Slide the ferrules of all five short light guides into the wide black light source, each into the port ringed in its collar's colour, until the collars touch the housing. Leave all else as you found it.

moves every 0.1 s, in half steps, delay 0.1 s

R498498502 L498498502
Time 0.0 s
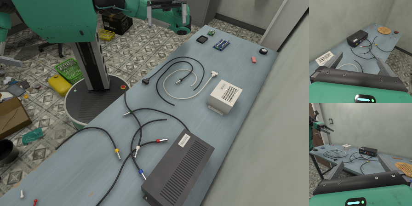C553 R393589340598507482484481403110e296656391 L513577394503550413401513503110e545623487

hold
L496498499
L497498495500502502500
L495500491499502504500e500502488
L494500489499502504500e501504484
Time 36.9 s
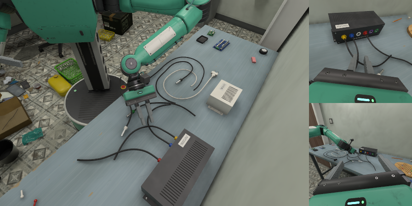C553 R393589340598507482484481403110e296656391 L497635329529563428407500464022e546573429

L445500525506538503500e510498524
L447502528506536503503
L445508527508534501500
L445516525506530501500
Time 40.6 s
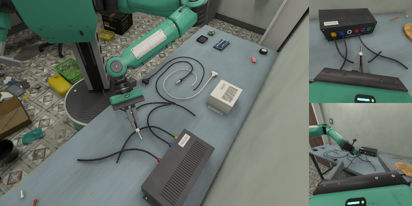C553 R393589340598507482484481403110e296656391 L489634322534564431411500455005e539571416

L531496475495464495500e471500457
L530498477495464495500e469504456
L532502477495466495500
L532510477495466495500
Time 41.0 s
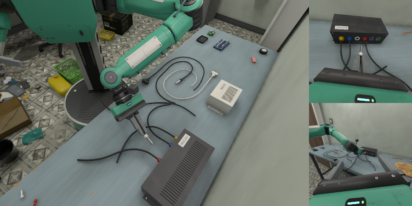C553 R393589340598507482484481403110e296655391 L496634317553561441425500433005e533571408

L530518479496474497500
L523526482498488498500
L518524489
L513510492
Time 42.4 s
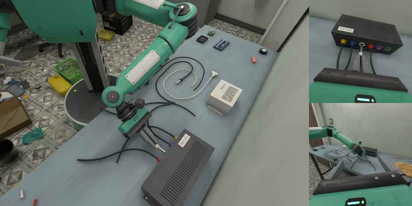C553 R393589340598507482484481403110e296655392 L505640310565558450439500421005e529575401

hold
L500498498
L503498496
L505498495
L507496495
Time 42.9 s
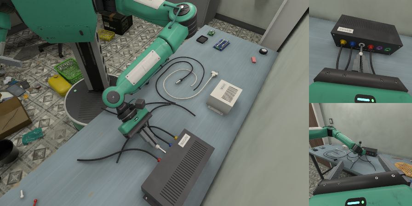C553 R393589340598507482484481403110e296655392 L505640309565558450439500421005e529575401

L509496493
L513498492498500500500
L518498491498502498500
L520498487498502498500
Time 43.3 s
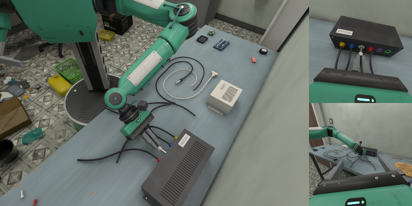C553 R393589340598507482484481403110e296655392 L508640308565558450439500421005e529576401

L521498485e496496497
L521498485498500500500
L516496488
L518498489
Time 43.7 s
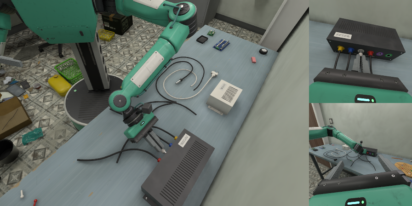C553 R393589340598507482484481403110e296656391 L511640305564557449438500421005e529575402

hold
hold
L504498499
hold
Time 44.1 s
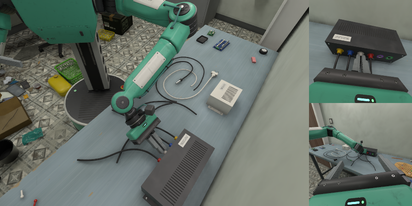C553 R393589340598507482484481403110e296656391 L513640304564557449438500421005e529575402

L504498499500500500517
hold
hold
hold
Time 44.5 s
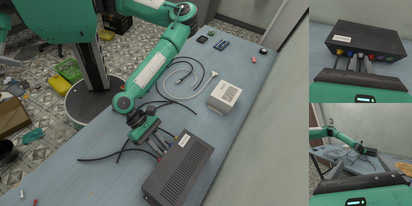C553 R393589340598507482484481403110e296656391 L513640303564557449438500421022e529575402

L495494503
L488484510
L478474521500504500500
L472470536500514500500
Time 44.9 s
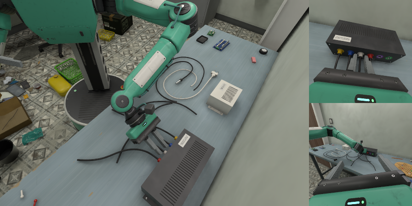C553 R393589340598507482484481403110e296656391 L512638305564557449438500422022e529575402

L470476550502526502500
L473486552502532502500
L477496551504534503500e538494555
L480502549504536503500e537494559
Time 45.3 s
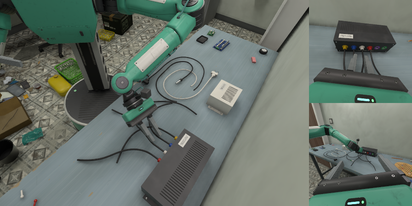C553 R393589340598507482484481403110e296656391 L506634314553558438424500435022e536572411

L478500549504536503500
L477500553504536503500
L477498551504536503500
L479500551504534501500
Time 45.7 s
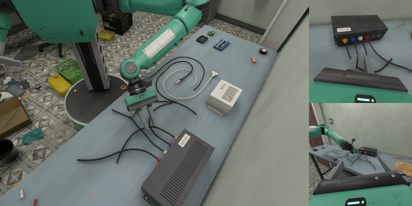C553 R393589340598507482484481403110e296656391 L501635325534561428410500457022e544572425

L479500553504534501500
L477500553504536501500e523506569
L477500553504536501500e521504568
L477500553506536501500
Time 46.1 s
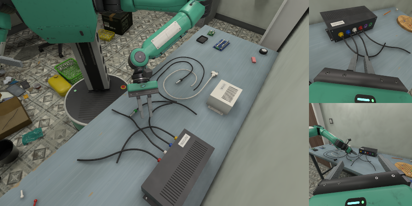C553 R393589340598507482484481403110e296656391 L497635336514563424402500482022e550574440

L477500555506536501500
L477500555504536501500e513524569
L479502555504534501500e511526569
L478512559504532501500
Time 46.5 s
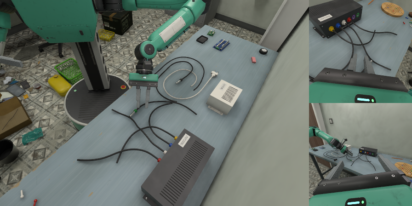C553 R393589340598507482484481403110e296655392 L492635347494566425400500508022e554577456

L476520559502530500504
L483526544502520500500
L490526527
L494518513
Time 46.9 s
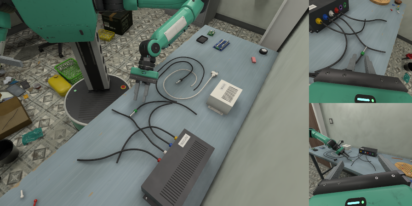C553 R393589340598507482484481403110e296655392 L488640358481567429403500526026e555582468

hold
hold
hold
L498498502
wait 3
L498498498500506498500
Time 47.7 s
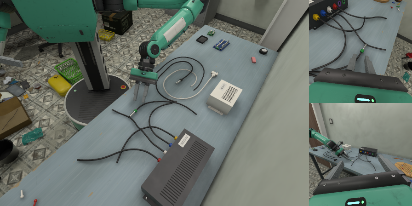C553 R393589340598507482484481403110e296655392 L488642359481568429403499526026e555582468

L497500495498512500500
L497502491498520500500
L498502489498526500497
L496502485498528500500
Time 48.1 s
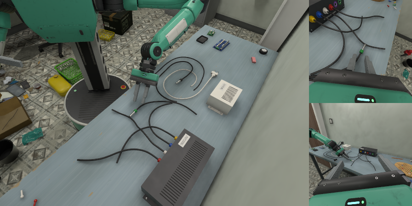C553 R393589340598507482484481403110e296655392 L487643358475567430406500534026e555582468

L494504485496528501500
L494506487496524501500
L494510489498518500500
L493514491500510500500
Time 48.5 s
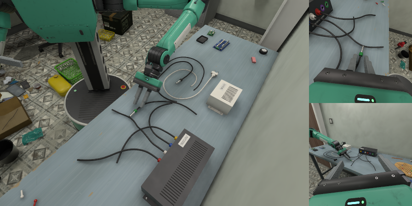C553 R393589340598507482484481403110e296655392 L487644354461566435414500552023e555582466

L493516495
hold
L498500502
hold
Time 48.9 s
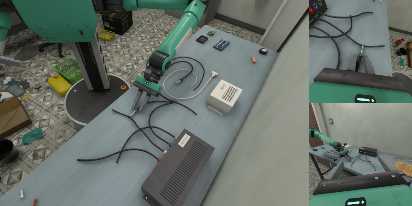C553 R393589340598507482484481403110e296655392 L486647353458566437417500556023e555581463

L498498502498500500477
hold
L498498502500500500500
hold
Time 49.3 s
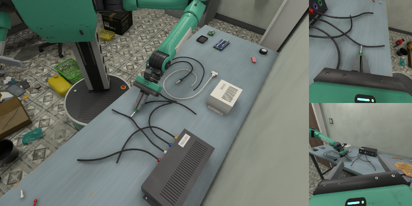C553 R393589340598507482484481403110e296655392 L486647353458565437417501556005e555581463

L498494500
L498478500
L498458498
L493438483500494500500
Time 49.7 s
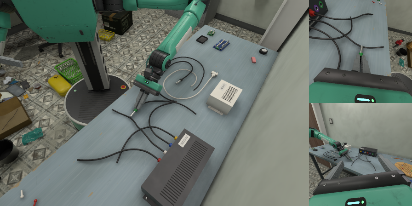C553 R393589340598507482484481403110e296655392 L486644353458565437417500555005e555581463

L486426463500488500500
L478436436500480500500
L476452413498474500500
L473464404498470500500e477468391
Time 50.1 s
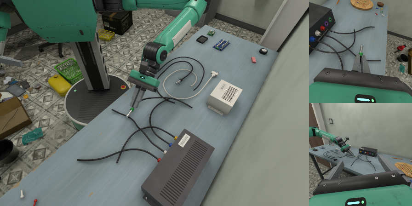C553 R393589340598507482484481403110e296655392 L483631342465566433411500546005e554578457

L475466405498468500500e471472392
L480470414498466500500e466476399
L484480422498464502500
L491486434498462500500
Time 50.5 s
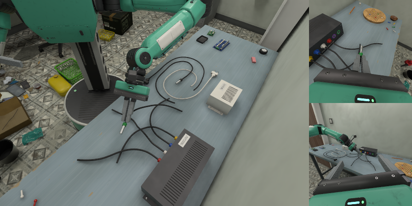C553 R393589340598507482484481403110e296655391 L479625322482565426403500524005e549572435

L496492440500462500500
L499498447500462500500
L502500454498464500500e462496435
L503502460498464500500e458494436
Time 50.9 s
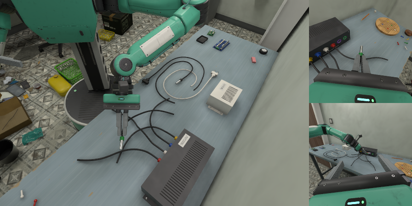C553 R393589340598507482484481403110e296656391 L478625309503565424400500496005e541571419

L504502462498462500500
L506506466498462500500
L509508469498464498500
L510512475500464498500
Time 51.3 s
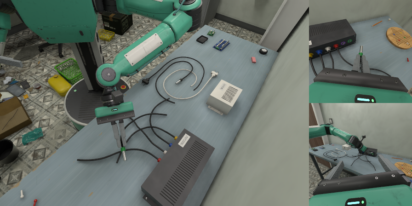C553 R393589340598507482484481403110e296656391 L479626301523564427405500469005e533571407

L509512479500464500500
L511514482498464500500
L513516484498464500500e453508454
L514518486498464500500
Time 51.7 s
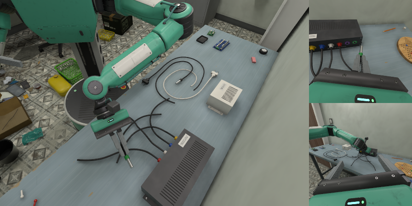C553 R393589340598507482484481403110e296656391 L482629296542563435416500445005e524573397

L514518490500464498500
L514526490500464498500
L514530488500466500500
L516534488500478500500
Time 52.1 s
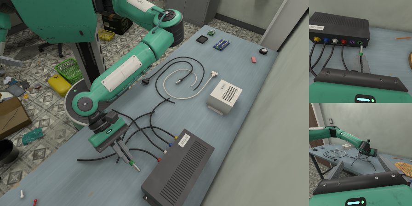C553 R393589340598507482484481403110e296656391 L485634293558563449434500425005e515576389

L518530489
L518518491
L515504492498500500500
hold
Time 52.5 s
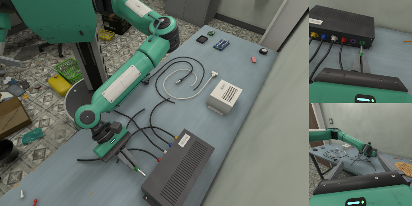C553 R393589340598507482484481403110e296656391 L489640290562563453439500421005e512580386

hold
L500498500
hold
L500498502
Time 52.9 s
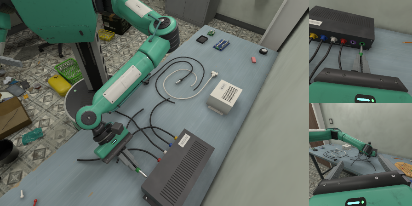C553 R393589340598507482484481403110e296656391 L490640289562563452439500421005e512580386

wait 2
L504496499
L507494495
L507494493
L507496495
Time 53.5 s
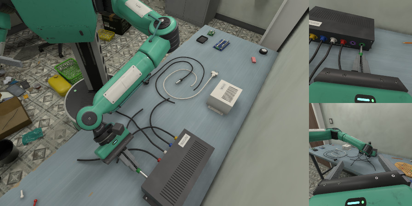C553 R393589340598507482484481403110e296656391 L490640289562563452439500421005e512580386

L509498495
L513498494500502500500
L518498489
L522498487500502498500
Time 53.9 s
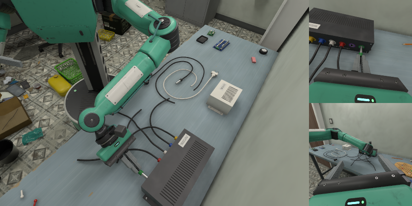C553 R393589340598507482484481403110e296656391 L492640287562563452439500421005e512580386

L522498487498502498500
L525498486
L518500489
L518500489
